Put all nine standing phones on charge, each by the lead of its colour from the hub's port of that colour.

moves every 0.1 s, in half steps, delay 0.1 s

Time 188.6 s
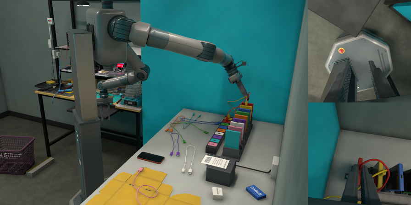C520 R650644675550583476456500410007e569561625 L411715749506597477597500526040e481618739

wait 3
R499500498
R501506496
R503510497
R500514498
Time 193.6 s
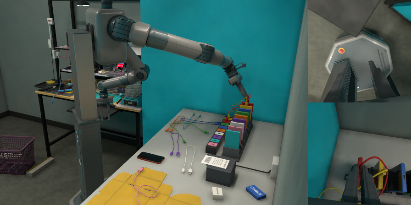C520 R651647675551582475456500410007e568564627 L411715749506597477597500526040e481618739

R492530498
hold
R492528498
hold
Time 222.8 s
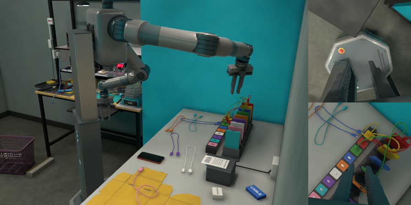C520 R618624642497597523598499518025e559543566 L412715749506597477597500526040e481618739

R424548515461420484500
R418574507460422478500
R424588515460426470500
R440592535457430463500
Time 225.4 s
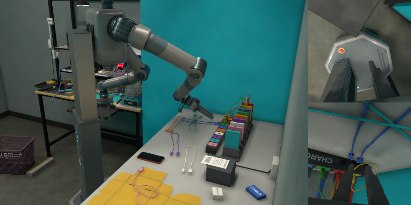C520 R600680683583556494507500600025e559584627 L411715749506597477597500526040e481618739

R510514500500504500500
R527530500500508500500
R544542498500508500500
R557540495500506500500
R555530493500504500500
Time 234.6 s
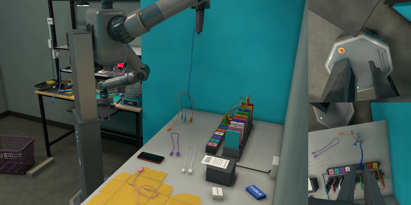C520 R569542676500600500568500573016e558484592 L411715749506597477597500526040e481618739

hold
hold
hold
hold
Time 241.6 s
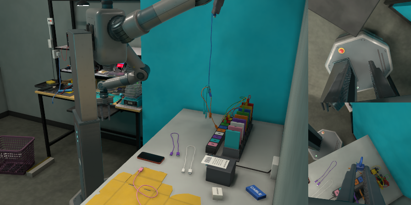C520 R587515658483593533589500546016e552488574 L411715749506597477597500526040e481618739

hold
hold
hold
R486512505493494496500
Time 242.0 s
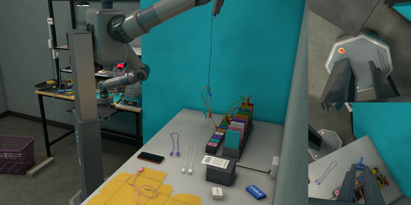C520 R587515658483593533589500546016e552488574 L411715749506597477597500526040e481618739

R477528511487490493500
R468540515482484490500
R465544516480482487500e506492520
R465546516479482487500e505490522
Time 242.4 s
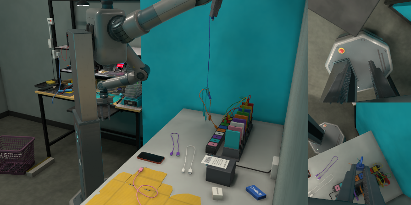C520 R584520660485596525586500551016e553488575 L411715749506597477597500526040e481618739

R465546516480482487500e505490524
R468542515480482487500
R470544515484484488500
R473562526490490491500
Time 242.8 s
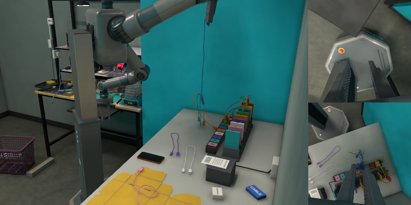C520 R579528662491599512580500560016e553486578 L411715749506597477597500526040e481618739

R478568530
R495490497e499494504
R509412463e481470493
R502456482e491484496
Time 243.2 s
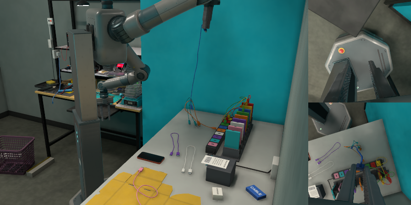C520 R577534664493599508578500563016e555487581 L412715749506597477597500526040e481618739

R485548519e514516512
R491526510e508508508
R507444481e492484500
R501470494e496492499
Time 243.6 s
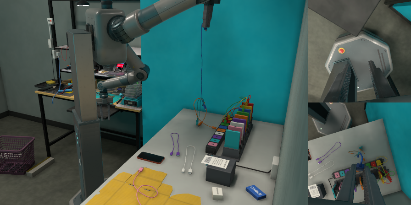C520 R577533664493599508578500563016e555486581 L411715749506597477597500526040e481618739

R484552523e514518510
R490526508e508510508
R506444477e490484500
R502470492e496494499
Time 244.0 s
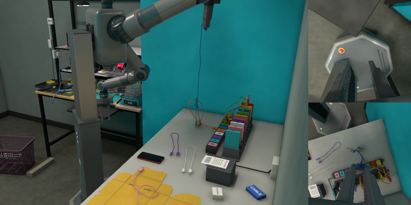C520 R577533664493599508578500563016e555486581 L411715749506597477597500526040e481618739

R484552523e514518512
R489526510e508508508
R506430475e488478499
R506392475
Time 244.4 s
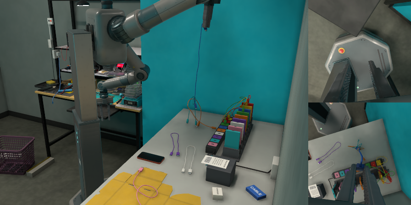C520 R577533664493599508578500563016e555486581 L411715749506597477597500526040e481618739

R492426498
R486470515
hold
hold
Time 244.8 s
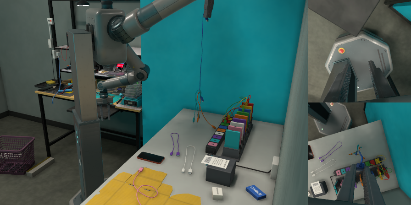C520 R577521662493599508578500563016e552481582 L411715749506597478597500526040e481618739

hold
hold
hold
hold
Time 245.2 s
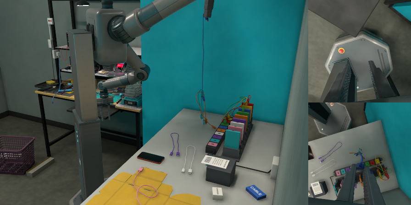C520 R577521663493599508578500563016e552481582 L411715749506597477597500526040e481618739

hold
hold
hold
hold
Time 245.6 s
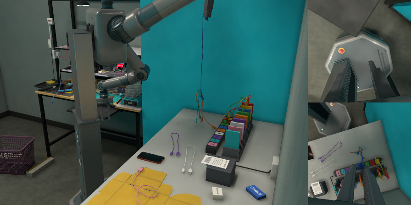C520 R577521663493599508578500563016e552481582 L411715749506597477597500526040e481618739

R496498501
hold
hold
hold
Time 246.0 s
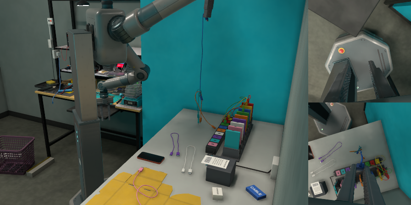C520 R577521663493599508578500563016e552481582 L411715749506597477597500526040e481618739

hold
hold
hold
hold
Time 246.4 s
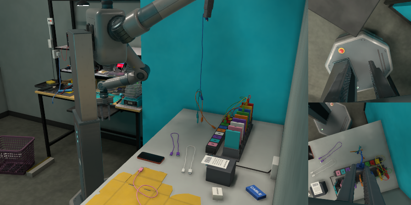C520 R577521663493599508578500563016e552481582 L411715749506597477597500526040e481618739

hold
hold
hold
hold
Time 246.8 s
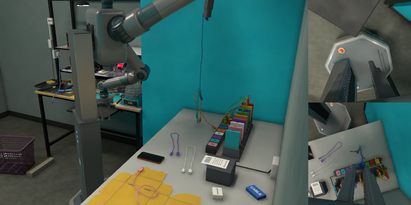C520 R577521663493599508578500563016e552481582 L411715749506597477597500526040e481618739

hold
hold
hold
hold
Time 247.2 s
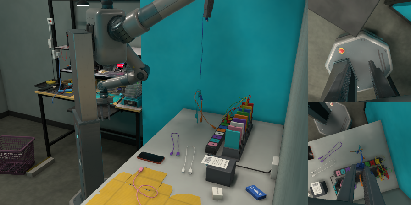C520 R577521663493599508578500563016e552481582 L411715749506597477597500526040e481618739

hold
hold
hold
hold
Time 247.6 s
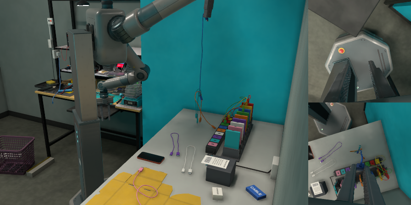C520 R577521663493599508578500563016e552481582 L411715749506597477597500526040e481618739

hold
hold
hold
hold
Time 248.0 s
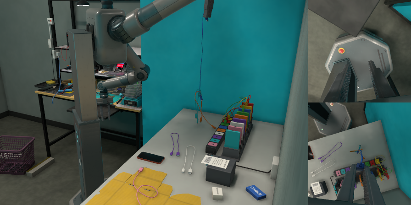C520 R577521663493599508578500563016e552481582 L411715749506597477597500526040e481618739

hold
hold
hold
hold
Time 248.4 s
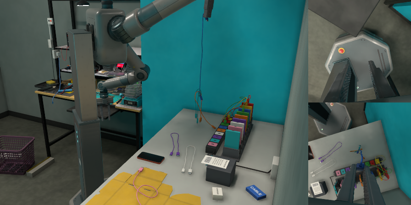C520 R577521663493599508578500563016e552481582 L411715749506597477597500526040e481618739

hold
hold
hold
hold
R500512482
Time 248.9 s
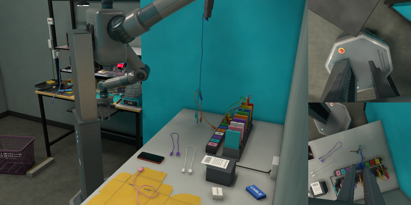C520 R577521663493599508578500563016e552481582 L411715749506597477597500526040e481618739

R505526462
R508542442
R509550436e495538445
R506562442e494538449
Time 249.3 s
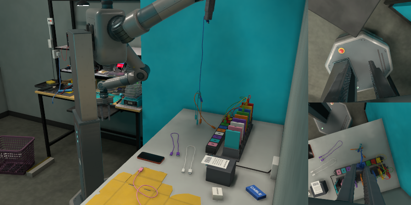C520 R578525658493599509578500563016e552485577 L411715749506597477597500526040e481618739

R500572459498500500500
R491574494
R483570529499504498500
R476560556499506498500
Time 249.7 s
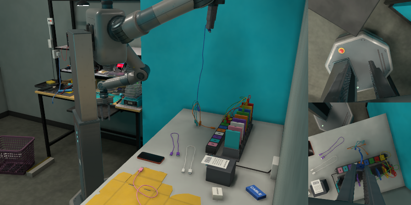C520 R579537650493599508578500562016e552491569 L411715749506597478597500526040e481618739

R473552570499506498500
R472546575498508500500e524496553
R473544578500508500500e525496557
R476546576500512500500e523494559
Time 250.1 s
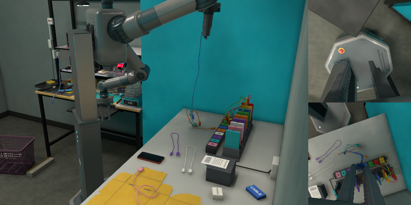C520 R575547660495600507580500560016e555492575 L411715749506597477597500526040e481618739

R476550574500514498500
R477556571499518498500
R478560567499522498500
R481566561498526500500
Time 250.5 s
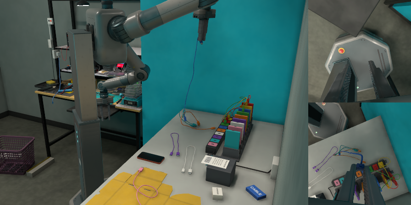C520 R572555673496600507585500553016e559492585 L411715749506597477597500526040e481618739

R483570555498528500500
R486574550498530500500e520514554
R487578546499528498500
R490580541499526498500
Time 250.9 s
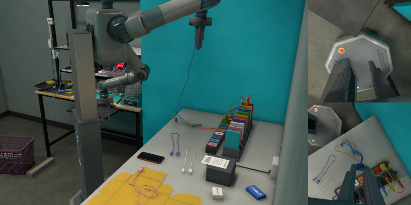C520 R569567683497600505592501539016e563494595 L411715749506597477597500526040e481618739

R492582535497522497500
R494584523496516499500
R496586516494508499500e518534543
R498580508494504499500e515530532
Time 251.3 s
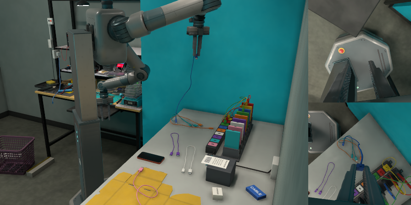C520 R568581689499600503597500526016e566498603 L411715749506597477597500526040e481618739

R499568504495502497500
R500544502
hold
hold
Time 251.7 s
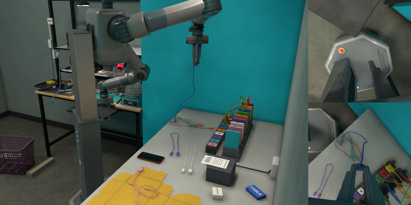C520 R569594690500600500597500524016e568503608 L411715749506597477597500526040e481618739

hold
R496498499
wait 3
R503520497
R510546494
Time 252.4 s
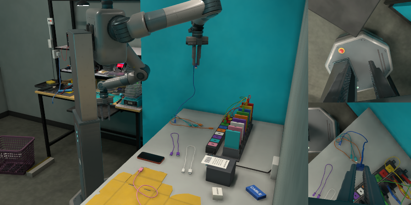C520 R569595690500600500597500524016e568503609 L411715749506597477597500526040e481618739

R519584488502502500500
R528612484508504502500e514572483
R532632477524512504500e510594443
R531640473544520506500e498614395
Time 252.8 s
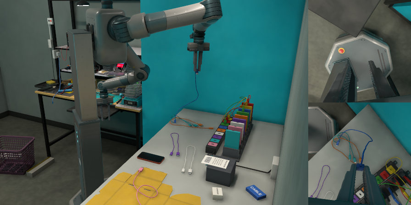C520 R572606689499600501597500523016e570511608 L411715749506597477597500526040e481618739

R525630471562530507500
R522616468574536507500
R522602466580540503500
R526592461579542498500
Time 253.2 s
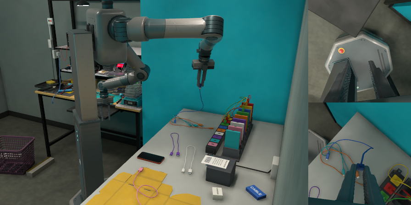C520 R577629685497595531600500509016e568531587 L411715749506597477597500526040e481618739

R525582455563540495500
R524574450547536495500e437586409
R524568450532534493500e442582433
R528580433513534497500e447578448
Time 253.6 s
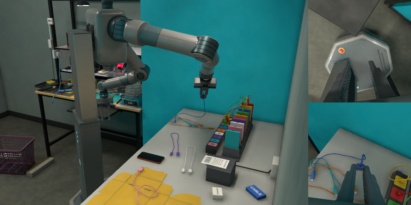C520 R582645678509577564599500486016e557550564 L411715749506597478597500526040e481618739

R538594410493538502500e454566460
R553600391478536507500
R569596385471532510500
R578578397475522508500
